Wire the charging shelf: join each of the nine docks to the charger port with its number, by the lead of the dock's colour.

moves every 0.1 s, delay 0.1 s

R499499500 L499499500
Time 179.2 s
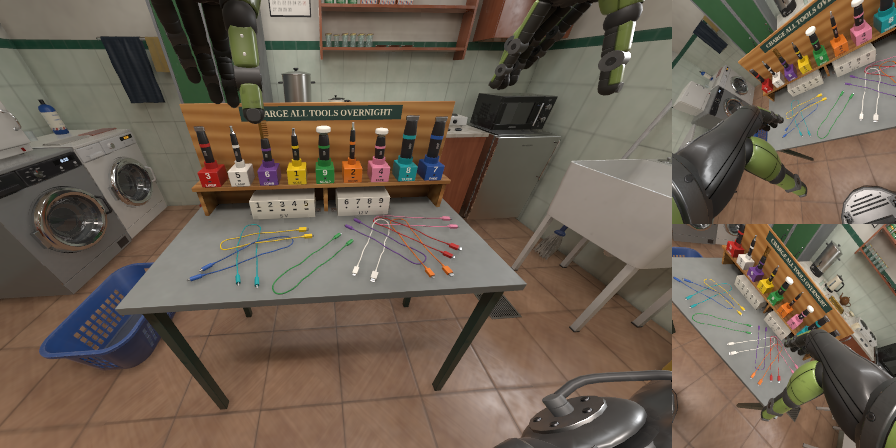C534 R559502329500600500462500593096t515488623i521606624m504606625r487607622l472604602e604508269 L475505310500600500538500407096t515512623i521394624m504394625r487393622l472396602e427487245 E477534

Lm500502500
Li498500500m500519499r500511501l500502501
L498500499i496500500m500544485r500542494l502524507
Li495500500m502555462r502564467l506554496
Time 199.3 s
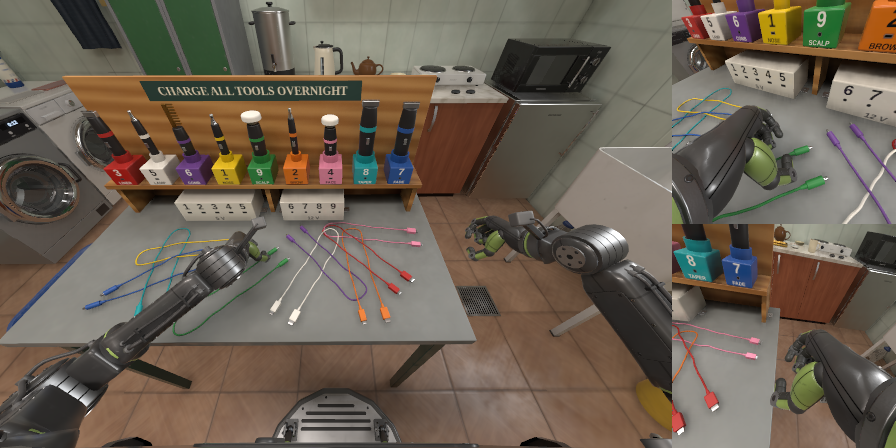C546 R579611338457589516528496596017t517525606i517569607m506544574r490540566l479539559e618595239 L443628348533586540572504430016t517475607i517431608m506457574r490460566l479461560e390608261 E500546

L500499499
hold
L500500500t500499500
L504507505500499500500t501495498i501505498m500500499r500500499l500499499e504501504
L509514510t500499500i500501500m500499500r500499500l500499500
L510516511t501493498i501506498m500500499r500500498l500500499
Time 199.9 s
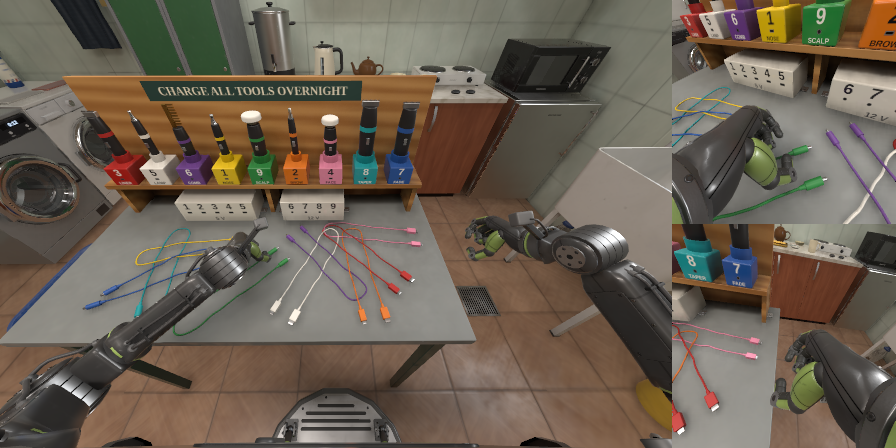C546 R579612338457589516528496596017t517525606i517569607m506544574r490540566l479539559e618595239 L444630350533586540572504431013t517473606i518433607m506457574r490460566l479461559e393609263 E500546

L508516510t500502501i500499501m500500501r500500501l500500501
L505513506t501496499i501505499m500500499r500500499l500500499
L502511502t500503501i500498501m500500501r500500501l500500501
L500511500
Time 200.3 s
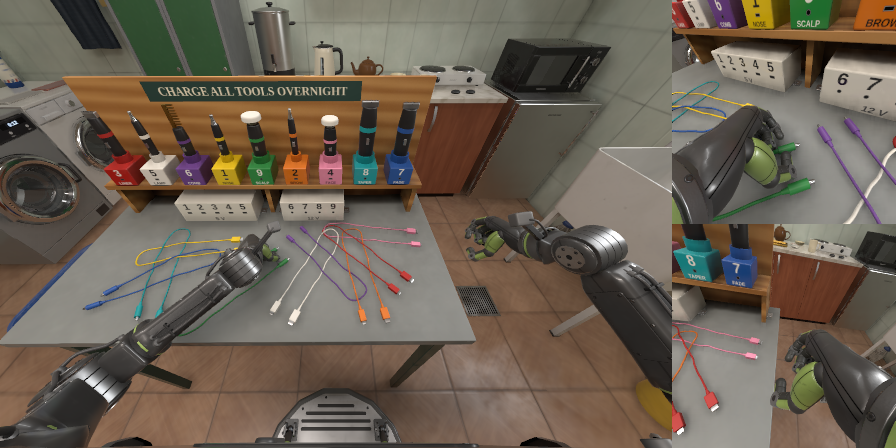C546 R579612338457589516528496596017t517525606i517569607m506544574r490540566l479539559e618595238 L447637354533586540572504431009t518470606i518436607m506457573r490460566l479461559e396612264 E500546

L499510499i499497501
L499506499
hold
Lt498502501
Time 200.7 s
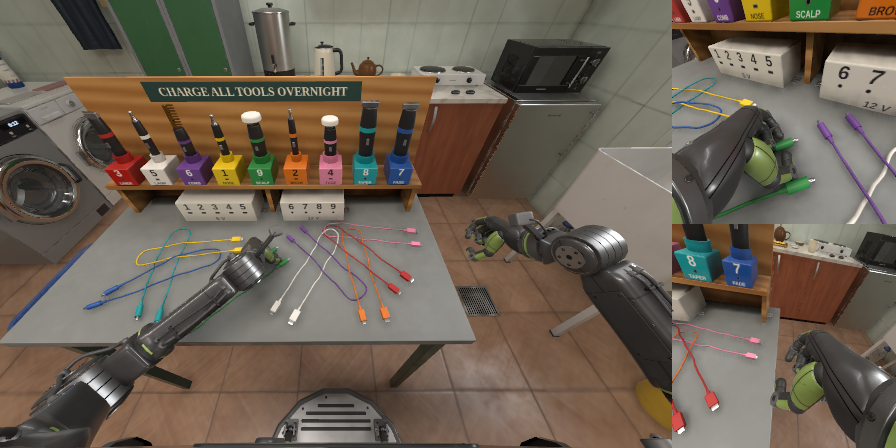C546 R579612338457589516528496596017t517525606i517569607m506544574r490540566l479539559e618595239 L447639354533585541572505431012t519472605i517433608m506457574r490460566l478461560e396613263 E500546

Lt498502502
L500504499
L500503499
L500501499500500500500t498497501i500505500
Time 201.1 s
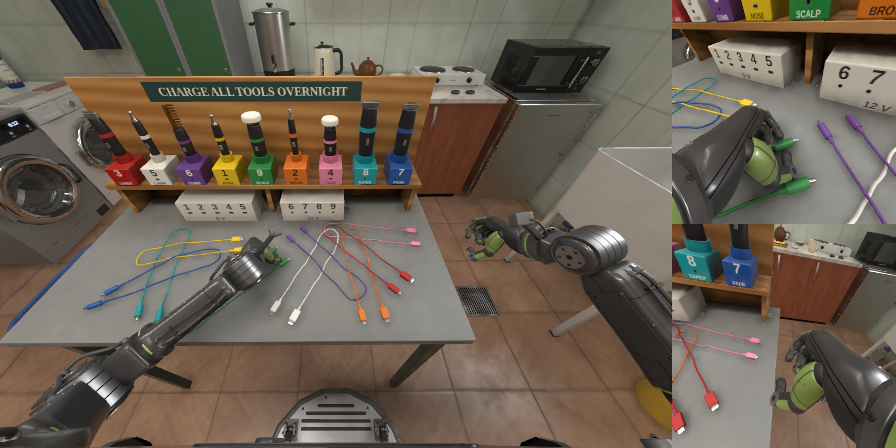C546 R579612338457589516528496596017t517525606i517569607m506544574r490540566l479539559e618595239 L447639354533585540572504431012t518472606i517433608m506457574r490460566l478461560e396613263 E500546

Lt499497501
Lt500497500i501505500
Lt500497500i501505500
Li501505500
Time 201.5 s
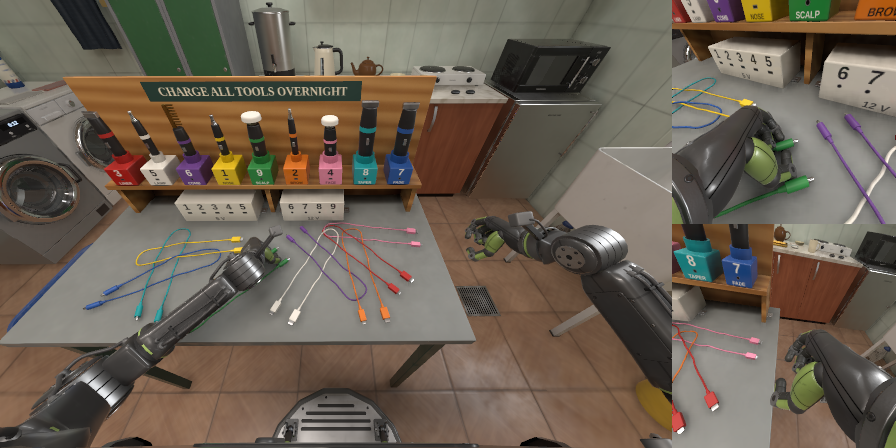C546 R579612338457589516528496596017t517525606i517569607m506544574r490540566l479539559e618595239 L448639354533585540572505431007t518469606i518438608m506457574r490460566l478461560e396613263 E500546

Lt499498501i500505500
Lt499498501i499500500
Lt499501500i500501499
Lt500493496i502509495m500500499r500500498l501500498
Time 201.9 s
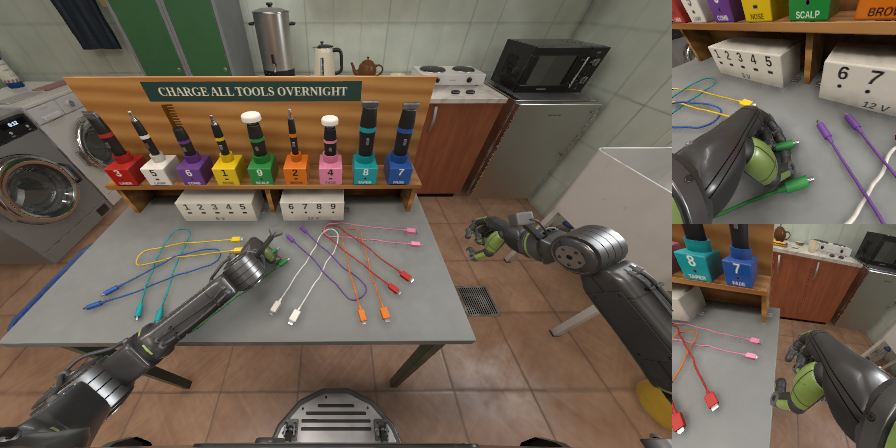C546 R579612338457589516528496596017t517525606i517569607m506544574r490540566l479539559e618595239 L448639354533585541572505431003t518467606i518441608m506457574r490460566l478461560e397613263 E500546

Lt501485492i503517490m500500497r500500497
L498500499t502479488i504520486m500500497l501500497
L499494499i503518487m500500497r500500497l501500497
L499486499i503518488m500500497r500500497
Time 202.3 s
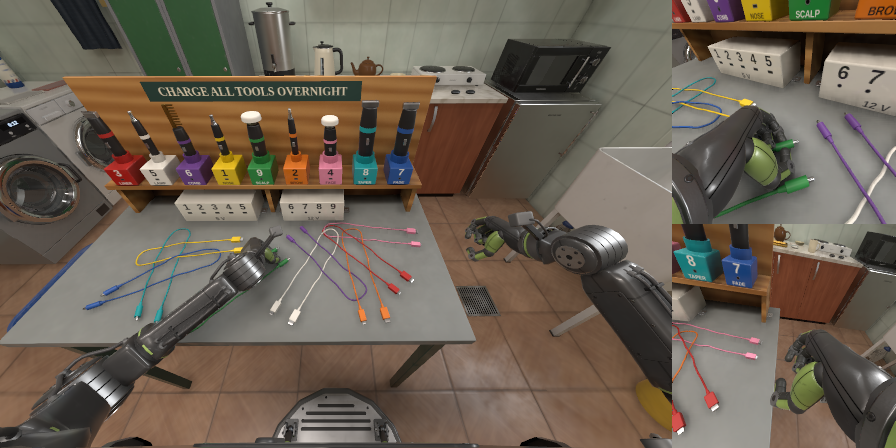C546 R579612338457589516528496596017t517525606i517569607m506544574r490540566l479539559e618595238 L447639354533585540572504431000t518465606i520444607m506457571r490460564l479461557e396612263 E500546

L499477500t502485492i502515492m500500497r500500497l500500498
L499472500500499500500t501489495i501511495m500500497r500500497l500500498e497493511
L498468501500496501500t501491495i501509495m500500497l500500498e501493517
L497467503499492501500m500500497r500499497l500499498e509495521
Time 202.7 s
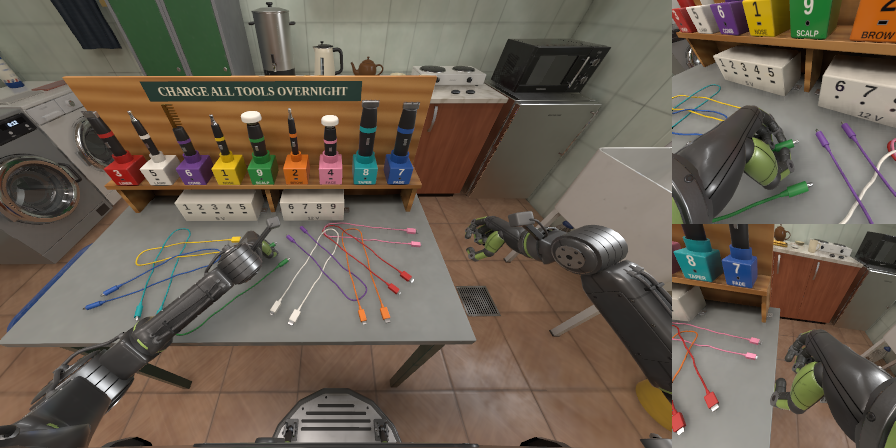C546 R579612338457589516528496596017t517525606i517569607m506544574r490540566l479539559e618595239 L447629354532585541573505432000t518465606i518444608m506457567r490460560l479461554e396610268 E500546

L496471506497488501500m500500497l500499498e517496525
L495476508496485502500e521496527
L494479508496483503500i502509495m500499498r500499498l500499498e523495527
L495481507497483502500t502489494i502510495e522494526
